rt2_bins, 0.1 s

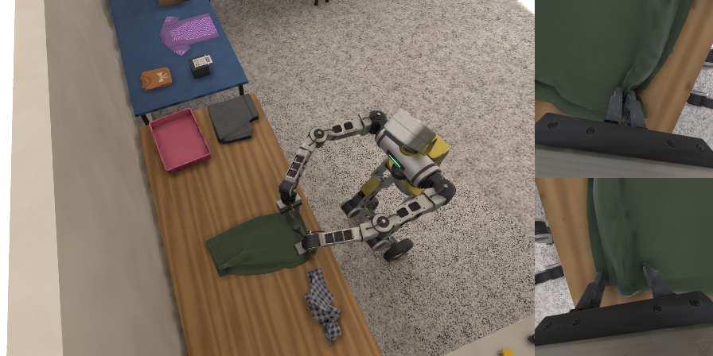R 589 -102 807, 0 18 -98, 100 -4 0, 61. L 621 72 807, -1 -27 -96, -100 5 -1, 7. Base. Camera 974 552 2393, -21 -48 -85, -88 47 -5

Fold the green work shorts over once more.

0 128 128 128 127 128 128 113 128 128 128 128 128 128 241 128 128 128
